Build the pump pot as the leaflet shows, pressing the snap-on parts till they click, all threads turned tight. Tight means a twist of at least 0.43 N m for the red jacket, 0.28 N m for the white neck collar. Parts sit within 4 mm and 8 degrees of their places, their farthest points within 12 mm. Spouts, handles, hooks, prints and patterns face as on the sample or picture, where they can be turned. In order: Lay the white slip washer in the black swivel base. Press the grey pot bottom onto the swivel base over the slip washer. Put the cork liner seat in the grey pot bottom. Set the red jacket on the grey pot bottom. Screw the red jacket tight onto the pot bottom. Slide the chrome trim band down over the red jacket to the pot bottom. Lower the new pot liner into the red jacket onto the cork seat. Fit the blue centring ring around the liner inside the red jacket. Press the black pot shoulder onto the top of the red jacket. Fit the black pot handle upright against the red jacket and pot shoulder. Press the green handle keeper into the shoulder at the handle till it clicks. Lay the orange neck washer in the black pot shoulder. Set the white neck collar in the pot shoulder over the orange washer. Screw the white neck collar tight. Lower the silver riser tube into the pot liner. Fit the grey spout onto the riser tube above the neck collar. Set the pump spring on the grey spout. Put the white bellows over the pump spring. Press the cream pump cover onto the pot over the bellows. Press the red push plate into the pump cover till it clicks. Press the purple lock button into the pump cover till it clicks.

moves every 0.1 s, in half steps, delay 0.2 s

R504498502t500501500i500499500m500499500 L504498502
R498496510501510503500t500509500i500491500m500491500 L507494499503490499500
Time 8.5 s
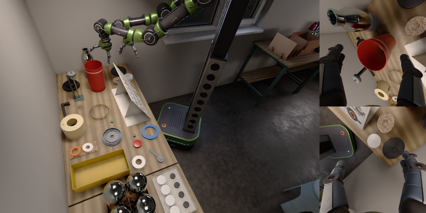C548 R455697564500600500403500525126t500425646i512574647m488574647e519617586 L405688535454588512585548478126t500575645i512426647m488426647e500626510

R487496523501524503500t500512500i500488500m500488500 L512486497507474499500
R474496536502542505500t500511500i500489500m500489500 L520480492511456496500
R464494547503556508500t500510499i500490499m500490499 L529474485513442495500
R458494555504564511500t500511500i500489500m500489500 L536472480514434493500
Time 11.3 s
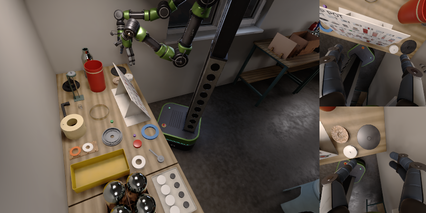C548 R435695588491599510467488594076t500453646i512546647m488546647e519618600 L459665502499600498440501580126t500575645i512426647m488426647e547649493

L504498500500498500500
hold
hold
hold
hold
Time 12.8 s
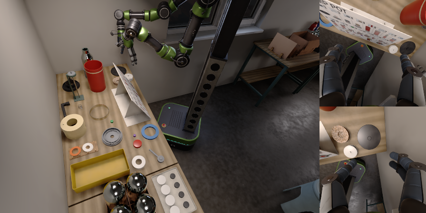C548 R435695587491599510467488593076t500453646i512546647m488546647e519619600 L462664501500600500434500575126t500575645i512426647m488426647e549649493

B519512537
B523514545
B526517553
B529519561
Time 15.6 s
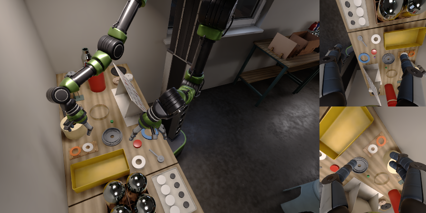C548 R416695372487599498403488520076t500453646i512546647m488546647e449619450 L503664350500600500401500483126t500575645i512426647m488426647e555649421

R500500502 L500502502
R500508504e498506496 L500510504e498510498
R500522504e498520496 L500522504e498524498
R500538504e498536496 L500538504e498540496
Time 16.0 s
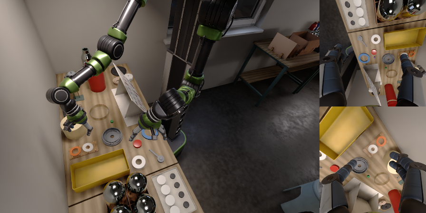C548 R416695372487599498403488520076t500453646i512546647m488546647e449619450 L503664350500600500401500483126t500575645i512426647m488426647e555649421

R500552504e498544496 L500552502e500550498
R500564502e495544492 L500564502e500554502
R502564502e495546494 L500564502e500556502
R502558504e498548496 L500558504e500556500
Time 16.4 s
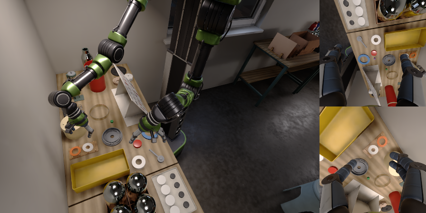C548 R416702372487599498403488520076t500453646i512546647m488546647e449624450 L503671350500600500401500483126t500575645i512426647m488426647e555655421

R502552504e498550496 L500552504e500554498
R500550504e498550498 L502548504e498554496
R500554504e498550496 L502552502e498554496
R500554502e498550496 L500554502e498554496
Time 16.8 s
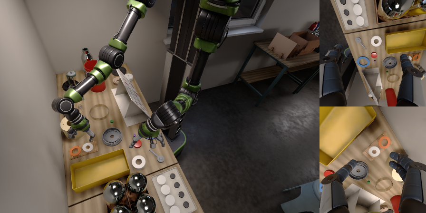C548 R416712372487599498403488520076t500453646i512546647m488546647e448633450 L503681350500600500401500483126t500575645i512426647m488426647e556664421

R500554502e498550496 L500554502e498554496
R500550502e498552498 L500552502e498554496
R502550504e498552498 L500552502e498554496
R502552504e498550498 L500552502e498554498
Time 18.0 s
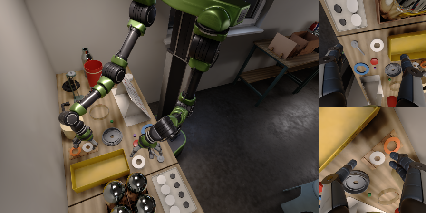C548 R416734372487599497403488520076t500453646i512546647m488546647e449659450 L503703350500600500401500483126t500575645i512426647m488426647e555689420

R503508512502514498500
R504516522501530494500
R505526532501548492500
R504530536501558490500
R500532536501564490500
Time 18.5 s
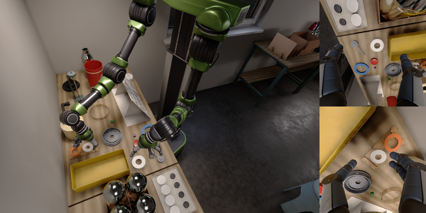C548 R416736374489599499405489529076t500453646i512546647m488546647e449660451 L503703350500600500401500483126t500575645i512426647m488426647e555689420

R493532533499568490500
R487532527497568490500
R480532522495568492500
R477530514495564494500
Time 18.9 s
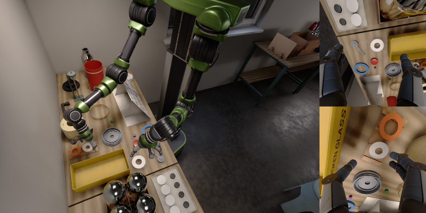C548 R416740378494600503418493557076t500453646i512546647m488546647e451667459 L503703350500600500401500483126t500575645i512426647m488426647e555689420

R477526508493558495500
R480518504494548497500
R486512503496536498500
R494506503498522500500
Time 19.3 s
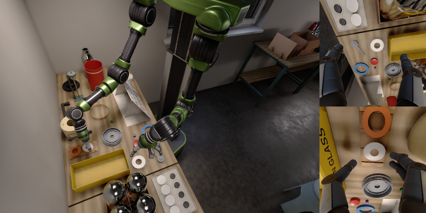C548 R412746381500600501448499585076t500453646i512546647m488546647e452671464 L503703350500600500401500483126t500575645i512426647m488426647e555689420

hold
hold
hold
hold
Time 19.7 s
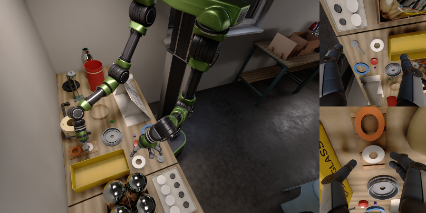C548 R411747381500600500459500591076t500453646i512546647m488546647e452672466 L503703350500600500401500483126t500575645i512426647m488426647e555689420

hold
hold
R500500500
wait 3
R502504504495490509500
R504512504492480519500t500507500i500495500m500495500
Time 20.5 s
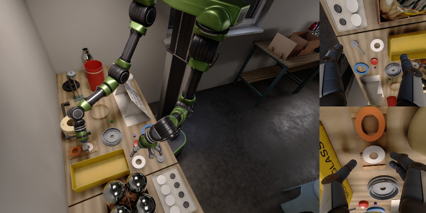C548 R411748381500600500459500591076t500453646i512546647m488546647e452672466 L503703350500600500401500483126t500575645i512426647m488426647e555689420

R507520505490474525500t500502500i500498500m500498500
R507526505491472527500t500510499i500492500m500492500
R502534504492480521500t500498500i500500499m500500499
R502538504i500501500m500501500
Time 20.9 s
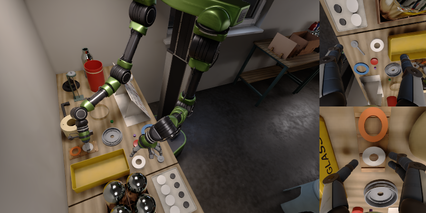C548 R411750381491599496450499586070t500457646i512544647m488544647e455674468 L503703350500600500401500483126t500575645i512426647m488426647e555689420

R500530502t500495500
hold
hold
hold
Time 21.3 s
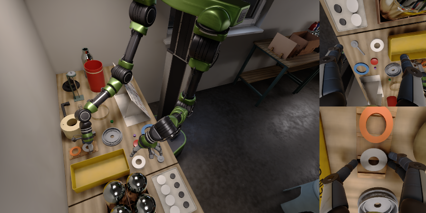C548 R411756381484598492444497583071t500455646i512544647m488544647e457676469 L503703350500600500401500483126t500575645i512426647m488426647e555689420

hold
Rt500505500i500495500m500495500
hold
Rt500505500i500495500m500495500
Rt500505500i500495500m500495500
Rt500505500i500495500m500495500
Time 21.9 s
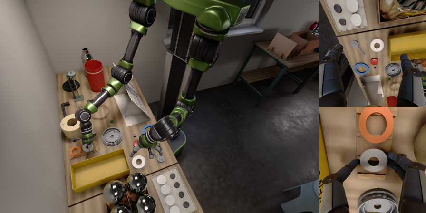C548 R411756381484598492444498583066t500458645i512541647m488541647e456676469 L503703350500600500401500483126t500575645i512426647m488426647e555689420

Rt500505500i500495500m500495500
Rt500501500i500499500m500495500
Rt500503500i500499500m500498500
Rt500505499i500497499m500496499
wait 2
Ri500497500m500496500
hold
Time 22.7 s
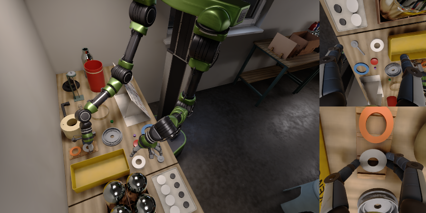C548 R411756381484598492444497583059t500462645i512537647m488539647e456676469 L503703350500600500401500483126t500575645i512426647m488426647e555689420

hold
R498464504
R495428507502500498500
R483396514504504496500
R472386523505508491500
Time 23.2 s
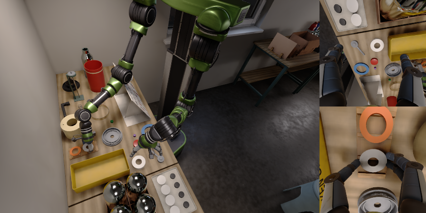C548 R411753381484598492444497583058t500462645i512537647m488538647e457676470 L503703350500600500401500483126t500575645i512426647m488426647e555689420

R461382536507512491500
R452382547509512489500
R446380562509514489500i500495500
R439378574509516489500
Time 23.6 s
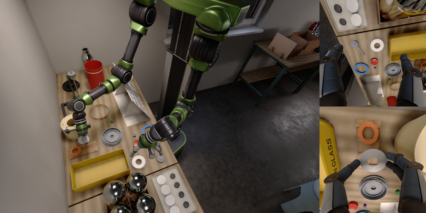C548 R407735385488599496448497585058t500462645i512537647m488538647e456677472 L503703350500600500401500483126t500575645i512426647m488426647e555689420

R436378589509518491500
R435380599509518491500
R436382609507520491500
R439386616507522493500
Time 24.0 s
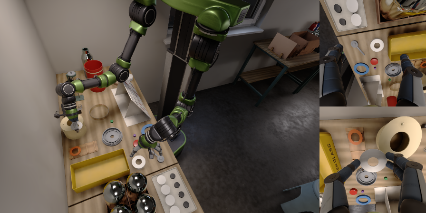C548 R397715397493600501455496589058t500462645i512537647m488538647e451676474 L503703350500600500401500483126t500575645i512426647m488426647e555689420

R440394624505526493500
R440404630504530496500
R437416637500532496500
R435426641498534498500
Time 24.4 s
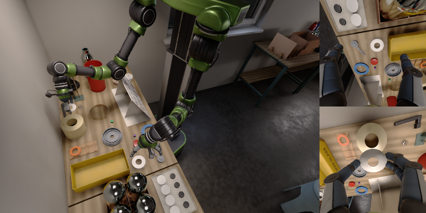C548 R387697416498600505467495594058t500462645i512537647m488538647e445675479 L503703350500600500401500483126t500575645i512426647m488426647e555689420

R432436645496538498500
R428444648494540501500
R428454652494542501500
R431460653494544501500
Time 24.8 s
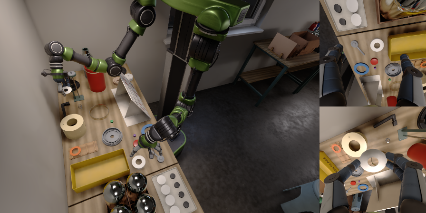C548 R376685439500600503487497599058t500462645i512537647m488538647e439675487 L503703350500600500401500483126t500575645i512426647m488426647e555689420

R437466657494544499500
R441468660494544499500
R450472664494544497500
R456474665494546497500
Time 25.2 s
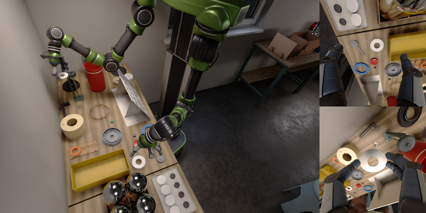C548 R364679464500600498511502599058t500462645i512537647m488538647e434675497 L503703350500600500401500483126t500575645i512426647m488426647e555689420

R466478668494546497500
R474482669493546495500
R489488672493546493500
R503492671493546493500
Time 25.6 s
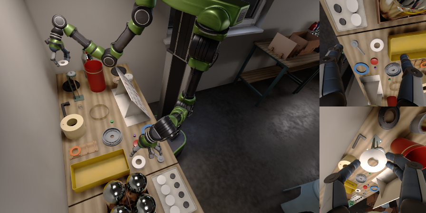C548 R357675491502600494537505593058t500462645i512537647m488538647e431673509 L503703350500600500401500483126t500575645i512426647m488426647e555689420

R523502669493544495500
R544514662493544495500
R569532650496546496500
R589548634498548498500
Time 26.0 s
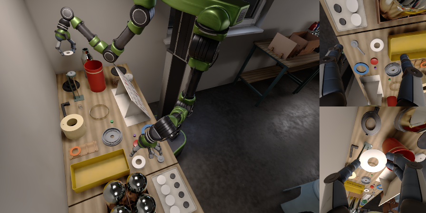C548 R357674519503599488559507580058t500462645i512537647m488538647e431673522 L503703350500600500401500483126t500575645i512426647m488426647e555689420

R604562616502550502500
R612574602506552501500
R617584591508554499500
R617590585510556497500
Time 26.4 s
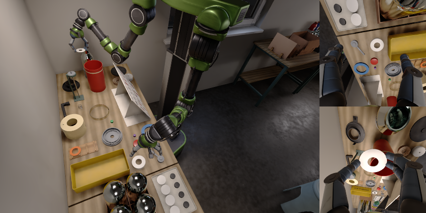C548 R371683541500599486579508561058t500462645i512537647m488538647e444679529 L503703350500600500401500483126t500575645i512426647m488426647e555689420

R613598583510558495500
R608604582510560495500
R601612583508562495500
R595618583508562495500
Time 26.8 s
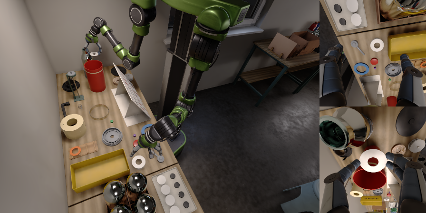C548 R387696554498599490593505537058t500462645i512537647m488538647e465687524 L503703350500600500401500483126t500575645i512426647m488426647e555689420

R588622582507562493500
R586626580507562493500
R584628578506564495500
R584628576506564495500
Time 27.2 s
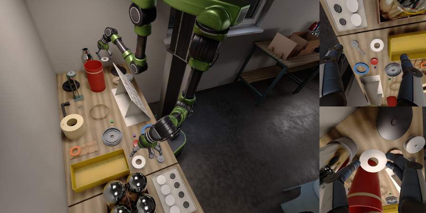C548 R403715567498600494600502502058t500462645i512537647m488538647e479690515 L503703350500600500401500483126t500575645i512426647m488426647e555689420

R581626572506562495500
R577622565506560497500
R561606550506550497500
R544586534506540499500
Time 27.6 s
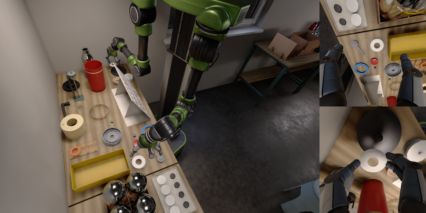C548 R418738581500600497593499463058t500462645i512537647m488538647e486690509 L503703350500600500401500483126t500575645i512426647m488426647e555689420

R524554520504524500500
R513528509
hold
hold
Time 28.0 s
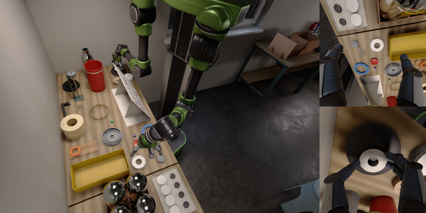C548 R425751587500600499583500444058t500462645i512537647m488538647e487690506 L503703350500600500401500483126t500575645i512426647m488426647e555689420

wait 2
R502502502
R504508504
R504512504
R504514504
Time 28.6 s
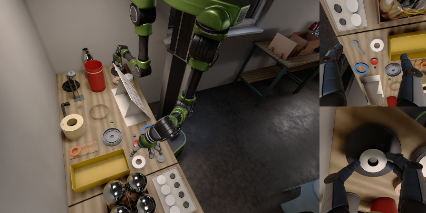C548 R425752587500600500582500443058t500462645i512537647m488538647e487690506 L503703350500600500401500483126t500575645i512426647m488426647e555689420

R502514502
R502512500
hold
R502500500
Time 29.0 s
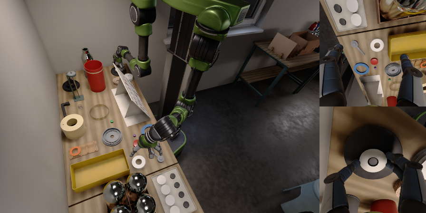C548 R426754588500600500582500443058t500462645i512537647m488538647e487690506 L503703350500600500401500483126t500575645i512426647m488426647e555689420

hold
hold
hold
hold
hold
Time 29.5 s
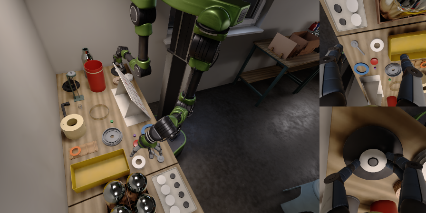C548 R426755587500600500582500443058t500462645i512537647m488537647e487690506 L503703350500600500401500483126t500575645i512426647m488426647e555689420

Ri500497499
R500500502t500501500i500499500m500499500
Rt500499500i500501500m500501500
R500498502t500498500i500502500m500502500
Rt500497500i500503500m500503500
Rt500496500i500504500m500505500
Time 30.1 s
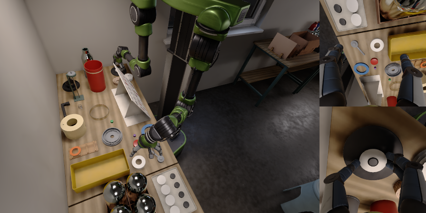C548 R426755587500600500582500443058t500462645i512537647m488538647e487690506 L503703350500600500401500483126t500575645i512426647m488426647e555689420

Rt500496500i500505500m500504500
hold
hold
Ri500501500
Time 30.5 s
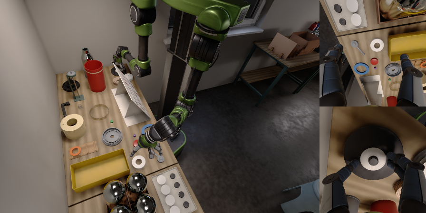C548 R426755588500600500582500443066t500458645i512541647m488542647e487690506 L503703350500600500401500483126t500575645i512426647m488426647e555689420

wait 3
R502486500
R502468500
R502456500
R502454500
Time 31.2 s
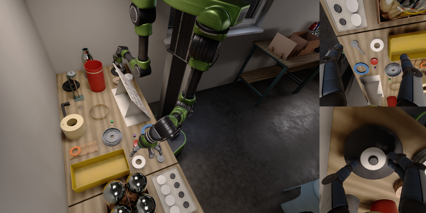C548 R426754588500600500582500443069t500457645i512543647m488543647e487690506 L503703350500600500401500483126t500575645i512426647m488426647e555689420

R502466502
hold
hold
hold
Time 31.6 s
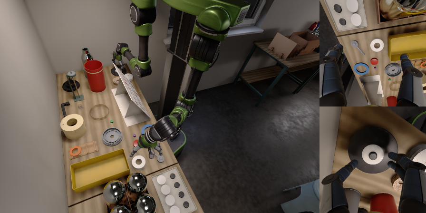C548 R426748587500600500582500443069t500457645i512543647m488543647e488690506 L503703350500600500401500483126t500575645i512426647m488426647e555689420

hold
R500498500 L502498502
R500490500e500490500 L502490502e500490500
R500476500e500478500 L502476502e500478500
R502462502e500462500 L502460500e500462500
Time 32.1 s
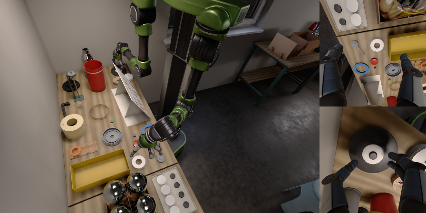C548 R426747588500600500582500443069t500457645i512543647m488543647e487690506 L503703350500600500401500483126t500575645i512426647m488426647e555689420

R502448502e500452500 L502446500e498452498
R502434502e500446500 L502434500e497446494
R502436500e500444500 L502434502e498444496
R502440500e500444500 L502440502e500444498
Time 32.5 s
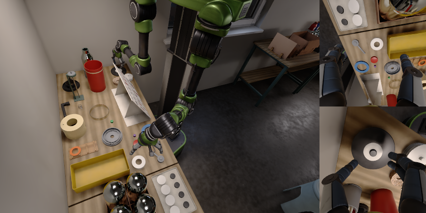C548 R426741588500600500582500443069t500457645i512543647m488543647e487685506 L503698350500600500401500483126t500575645i512426647m488426647e555684420

R502444500e500444500 L502444502e500444500
R500444500e500444500 L502444502e500444500
R500444502e500444500 L502444500e500444500
R502444502e500444500 L502444500e500444500
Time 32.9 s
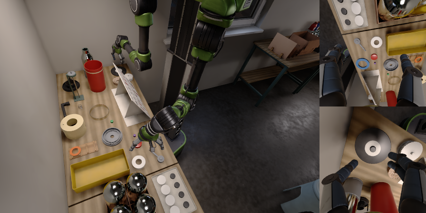C548 R426730587500600500582500443069t500457645i512543647m488543647e487676506 L503686350500600500401500483126t500575645i512426647m488426647e555675419

R502442502e500444500 L500442500e500444498
R502444500e500444500 L500444502e500444500
R502446500e500444500 L502444502e500444500
R502446500e500444500 L502446502e500444502
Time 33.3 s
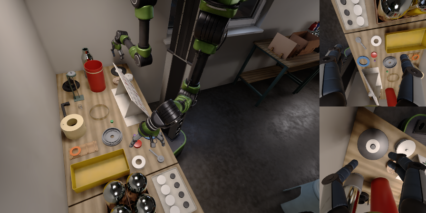C548 R426721588500600500582500443069t500457645i512543647m488543647e487667506 L503677350500600500401500483126t500575645i512426647m488426647e555666419

R502444502e500444500 L502444502e500444500
R502446502e500444500 L502448502e500444502
R500456502e500444500 L502456502e503446506
R500472502e500460500 L502472502e503460506
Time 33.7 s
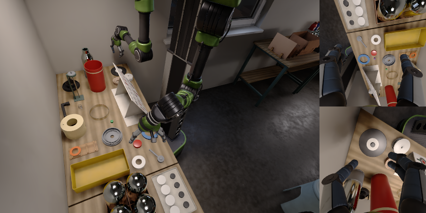C548 R426712587500600500582500443069t500457645i512543647m488543647e487657506 L503668350500600500401500483126t500575645i512426647m488426647e555657419

hold
R502496500
L502496500
hold
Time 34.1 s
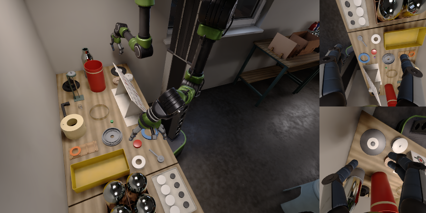C548 R426707588500600500582500443069t500457645i512543647m488543647e487650506 L503664350500600500401500483126t500575645i512426647m488426647e555649420

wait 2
R488488475496488496500t500496500i500504500m500504500
R475476448493474495500t500487500i500512500m500512500
R460462418489458493500t500479500i500520500m500520500
R452454398487450491500t500474500i500523500m500523500
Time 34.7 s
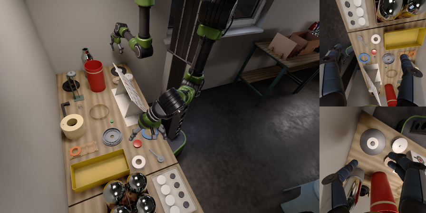C548 R426707587500600500583500444069t500457645i512543647m488543647e488650506 L503664350500600500401500483126t500575645i512426647m488426647e555649420

R449450386485444491500t500480501i500521500m500521500
R450450380483444492500t500487500m500514499
R454450376483442494500
R457452374485442493500
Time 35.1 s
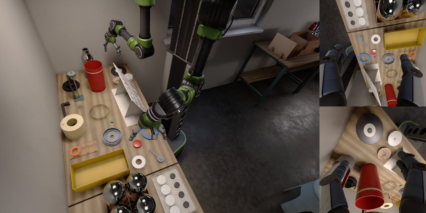C548 R418700571506600494594492468121t500430646i512568647m488567647e489650505 L503664350500600500401500483126t500575645i512426647m488426647e555649420

R461458371487442495500
R467466367487444495500
R471476364487444495500
R476486362487442495500
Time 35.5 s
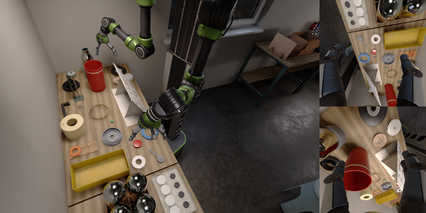C548 R411693551513599490599487500126t500425646i512574647m488574646e490650507 L503664350500600500401500483126t500575645i512426647m488426647e555649420

R482498361487442495500
R488510360488442497500
R497526362490442497500
R505540365490444497500
